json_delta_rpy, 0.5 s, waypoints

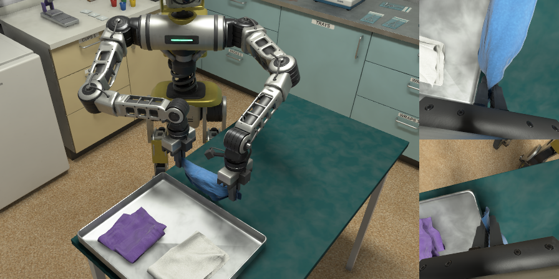R 417 3 93, 0 0 -100, -77 64 0, 5. L 565 176 92, 2 0 -100, -77 64 -2, 6. Base. Camera 1453 102 1003, -79 0 -62, -1 100 1

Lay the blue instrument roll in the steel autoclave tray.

{"right": {"position": {"x": 50.0, "y": -35.9, "z": -8.8}, "rotation": {"roll": 0.0, "pitch": 0.0, "yaw": 0.5}}, "left": {"position": {"x": 47.0, "y": -34.4, "z": -9.1}, "rotation": {"roll": -1.0, "pitch": -5.8, "yaw": 0.9}, "grip": 0.05}, "base": {"forward": -0.4, "left": 0.0, "turn_left": 0.0}}
